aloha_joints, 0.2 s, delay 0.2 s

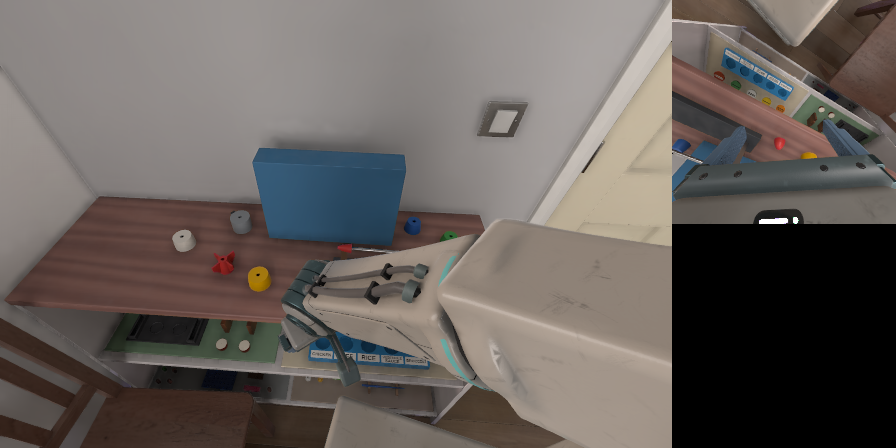R joints -12 -4 50 142 -16 29 28, 240 275 959, 27 11 -96, -73 67 -13, 110. Torso joints 480. Base. Head 17 46. Camera 0 174 1493, 67 21 -72, 30 -96 0
[-0.216, -0.078, 0.880, 2.477, -0.278, 0.504, 0.482, 1.00, 0.480, 0.000, 0.000, 0.000, 0.300, 0.799]

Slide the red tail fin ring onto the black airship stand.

[-0.175, 0.031, 1.124, 2.519, -1.043, 0.424, 1.344, 1.00, 0.480, 0.000, 0.000, 0.000, 0.301, 0.799]
